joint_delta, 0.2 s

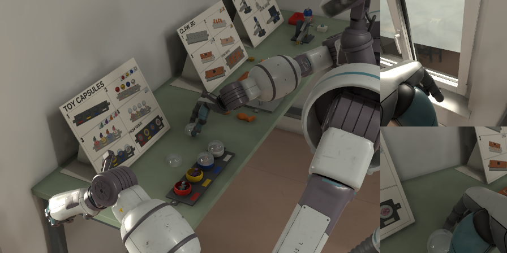R joints 63 61 -67 117 13 -76 131, 686 -317 24, 41 25 -88, 53 -85 0, 29, tips 22 22 153, 22 90 154, 9 54 89. L joints 32 43 -1 114 31 -73 65, 716 401 136, 30 -39 -87, -79 -62 0, 40, tips 22 -17 153, 22 -99 155, 8 -54 92. Torso joints 482. Camera -47 1286 1113, 36 -77 -53, -91 -42 -1

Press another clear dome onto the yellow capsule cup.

R509516515530522483486485t501518497i502484497m500500496 L499500500500500500500499t500500500i500500500m500500499
